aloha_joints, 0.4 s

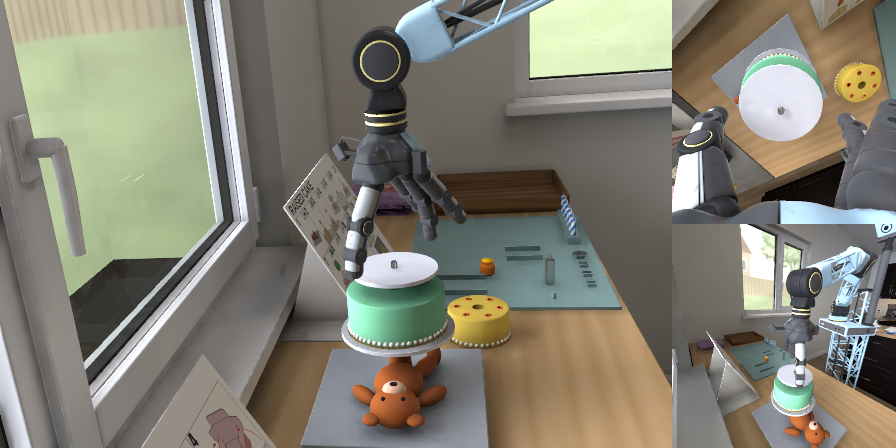R joints -59 55 -35 66 30 67 129, 697 551 1028, 0 -2 -100, -25 -97 2, 152, tips 0 -89 176, 30 122 159, 0 87 178, -30 125 157. Torso joints 556. Camera 235 1447 1398, 51 -81 -31, -86 -51 -9
[-1.029, 0.966, -0.615, 1.160, 0.524, 1.174, 2.245, 1.00, 0.000, -0.089, 0.176, 0.030, 0.122, 0.159, 0.000, 0.087, 0.178, -0.030, 0.125, 0.157, 0.556]

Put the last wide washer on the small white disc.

[-1.056, 0.842, -0.674, 1.411, 0.537, 1.083, 2.231, 0.81, 0.000, -0.074, 0.176, 0.030, 0.125, 0.156, 0.000, 0.069, 0.178, -0.030, 0.124, 0.158, 0.557]
